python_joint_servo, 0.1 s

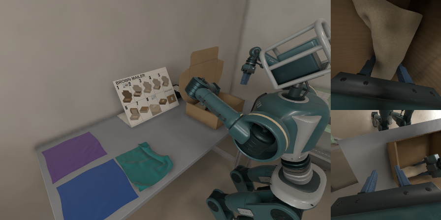R joints 96 78 -68 103 -65 108 -145, 375 -357 179, -1 31 -95, 1 95 31, 48. L joints 110 0 -116 87 -99 45 0, 517 -124 39, 46 -32 -83, 87 -3 49, 54. Torso joints 267. Base. Camera -81 768 624, 65 -56 -52, -66 -75 -2
right.servo_j([1.683, 1.359, -1.190, 1.806, -1.128, 1.883, -2.537])
right.gripper.move(0.048)
left.servo_j([1.924, 0.003, -2.022, 1.524, -1.728, 0.792, -0.004])
left.gripper.move(0.054)
torso.move(0.267)
base.move(0.000, 0.000, 0.000)

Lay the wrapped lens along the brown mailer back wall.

left.servo_j([1.928, 0.005, -2.020, 1.530, -1.727, 0.794, -0.002])
left.gripper.move(0.064)
